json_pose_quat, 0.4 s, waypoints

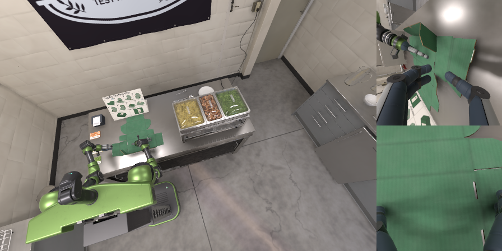R 611 -71 1, 47 -4 -88, -3 -100 3, 126, tips 0 -104 126, 12 102 129, -12 102 128. L 593 229 88, -2 -79 -62, 2 62 -79, 25, tips 0 19 145, 12 -23 146, -12 -23 146. Base. Camera -129 -469 1575, 44 -8 -89, -28 -96 -5
{"right": {"position": [0.611, -0.071, 0.001], "rotation": [0.019, 0.969, -0.009, 0.245], "gripper": 0.126, "thumb": [0.000, -0.104, 0.126], "index": [0.012, 0.102, 0.129], "middle": [-0.012, 0.102, 0.128]}, "left": {"position": [0.593, 0.229, 0.088], "rotation": [0.005, -0.014, -0.899, 0.438], "gripper": 0.025, "thumb": [0.000, 0.019, 0.145], "index": [0.012, -0.023, 0.146], "middle": [-0.012, -0.023, 0.146]}, "base": [0.000, 0.000, 0.000]}

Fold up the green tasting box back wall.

{"right": {"position": [0.605, -0.073, -0.020], "rotation": [0.030, 0.970, -0.002, 0.240], "thumb": [0.000, -0.092, 0.136], "index": [0.012, 0.102, 0.128], "middle": [-0.012, 0.086, 0.140]}, "left": {"position": [0.659, 0.219, 0.076], "rotation": [-0.047, 0.013, -0.882, 0.468], "gripper": 0.030, "thumb": [0.000, 0.024, 0.145]}, "base": [0.000, 0.000, 0.001]}
